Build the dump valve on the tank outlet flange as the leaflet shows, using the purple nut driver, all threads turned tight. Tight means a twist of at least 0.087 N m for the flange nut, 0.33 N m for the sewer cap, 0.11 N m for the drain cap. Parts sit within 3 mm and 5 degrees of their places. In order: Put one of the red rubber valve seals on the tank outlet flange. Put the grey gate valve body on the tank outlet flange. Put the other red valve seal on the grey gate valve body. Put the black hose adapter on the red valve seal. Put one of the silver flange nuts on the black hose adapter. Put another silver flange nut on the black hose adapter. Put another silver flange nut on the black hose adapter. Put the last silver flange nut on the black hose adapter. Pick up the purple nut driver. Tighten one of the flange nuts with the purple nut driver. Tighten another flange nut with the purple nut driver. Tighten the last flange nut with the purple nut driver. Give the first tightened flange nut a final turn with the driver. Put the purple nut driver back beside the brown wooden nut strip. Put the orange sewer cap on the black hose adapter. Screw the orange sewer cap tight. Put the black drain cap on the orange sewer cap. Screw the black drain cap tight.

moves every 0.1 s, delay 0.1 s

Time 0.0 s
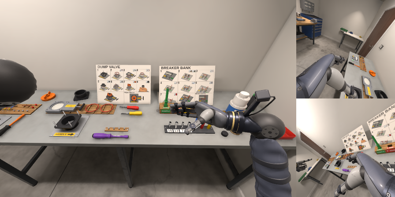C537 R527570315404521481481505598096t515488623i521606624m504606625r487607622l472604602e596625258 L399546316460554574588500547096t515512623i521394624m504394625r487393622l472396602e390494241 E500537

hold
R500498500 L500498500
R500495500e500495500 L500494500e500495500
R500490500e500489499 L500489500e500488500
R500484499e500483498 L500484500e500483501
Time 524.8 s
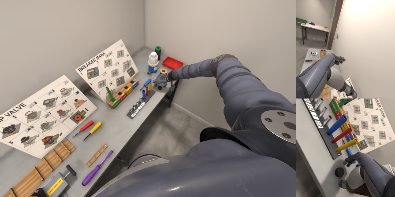C557 R526681395506597525403500524050t515514624i523579625m506579625r490540566l479539560e574576333 L374538276435554554564500577096t515512623i521394624m504394625r487393622l472396602e395487202 E478557

R500513500
R500507500
hold
hold
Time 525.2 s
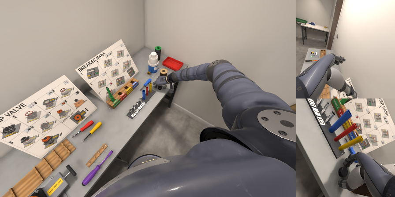C557 R526685396506597525403500524049t515514624i523579625m506579625r490540566l479539560e572581332 L374538276435554554564500577096t515512623i521394624m504394625r487393622l472396602e395487202 E478557

R500501500t500505500i500496500m500496500
Rt500506500i500495500m500495500
Rm500495500
Rt500504500i500495500m500495500
Rt500504500m500495500
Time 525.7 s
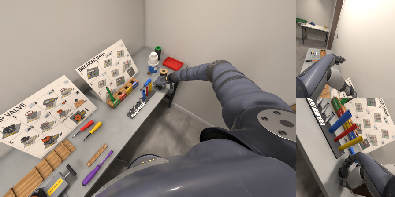C557 R526685396506597525403499524040t515519624i523575625m506574625r490540566l479539560e572581332 L374538276435554554564500577096t515512623i521394624m504394625r487393622l472396602e395487202 E478557

Rt500504500i501495500m500495500
Rt500504500i501495500m500495500
Rt500504500i500495500m500495500
Rt500501500i500495500m500498500
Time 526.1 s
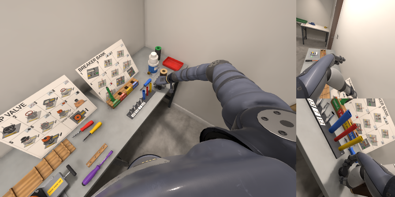C557 R526685396506597525403499525031t515524625i524571625m506568625r490540566l479539560e572581332 L374538276435554554564500577096t515512623i521394624m504394625r487393622l472396602e395487202 E478557

Rt500499500i500495500m500501500
Ri500495500
Ri500494500
Rt500508498i500497499m500496499r500500499
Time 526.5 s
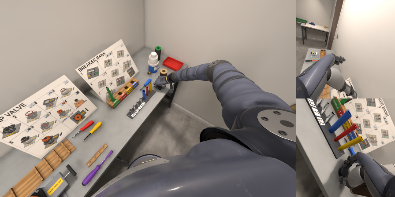C557 R526685396506597525403499525030t515523625i524567626m506568626r490540566l479539560e572581332 L374538276435554554564500577096t515512623i521394624m504394625r487393622l472396602e395487202 E478557

Rt501516497i499495498m500493498r500500497l500500497
Rt502520495i499493497m500491497l501500497
Ri499492497m500492497r500500497
Ri499491498r500500497l501501498
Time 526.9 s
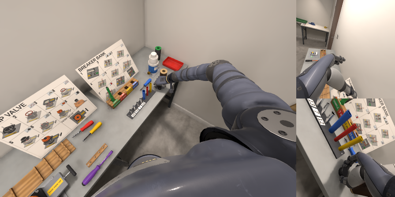C557 R526685396506597525403499524026t515526624i524567625m506566625r490540564l479539557e572581332 L374538276435554554564500577096t515512623i521394624m504394625r487393622l472396602e395487202 E478557

Rm500491497r500500497l500500498
Rr500500497l500500498
Rr500500497l500500498
Re501503498
